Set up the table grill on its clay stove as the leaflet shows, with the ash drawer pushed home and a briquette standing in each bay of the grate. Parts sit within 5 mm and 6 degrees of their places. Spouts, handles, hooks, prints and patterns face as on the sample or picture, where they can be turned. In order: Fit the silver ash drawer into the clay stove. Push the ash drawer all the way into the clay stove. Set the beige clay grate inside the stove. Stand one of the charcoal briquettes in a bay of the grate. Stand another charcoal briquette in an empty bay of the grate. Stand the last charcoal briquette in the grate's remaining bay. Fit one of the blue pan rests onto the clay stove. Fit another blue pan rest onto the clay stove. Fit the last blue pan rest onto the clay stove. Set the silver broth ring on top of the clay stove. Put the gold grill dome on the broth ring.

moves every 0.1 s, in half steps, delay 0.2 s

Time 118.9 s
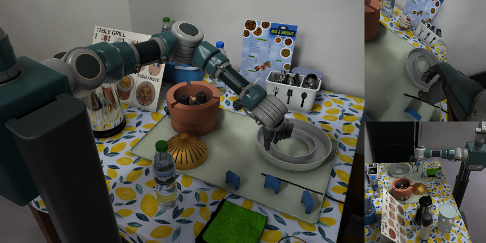C537 R565678444498600501563501578028t515526625i523568626m506568625r490540566l478539560e496599473

R559528405498564498500
R557530407498564498500
R550532418498560498500
R540530436500552498500
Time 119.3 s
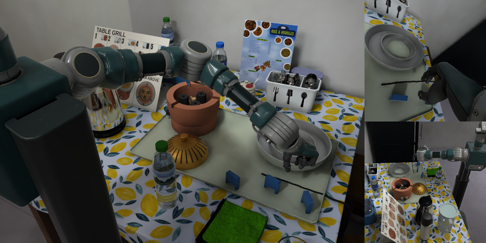C537 R579684423498600500592501539028t515526625i523568626m506568625r490540566l478539560e502609464

R526522458500536500500
R514516475498522500500
R505516490
R498516498498504500500
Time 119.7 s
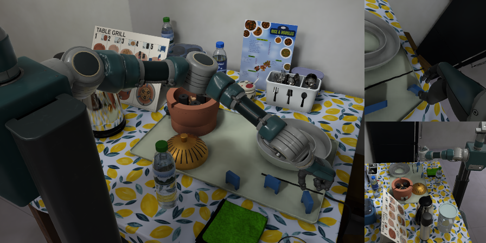C537 R587690410498600501600502507028t515526625i523568626m506568625r490540566l478539560e505615456

R496512502
R496506502
hold
hold
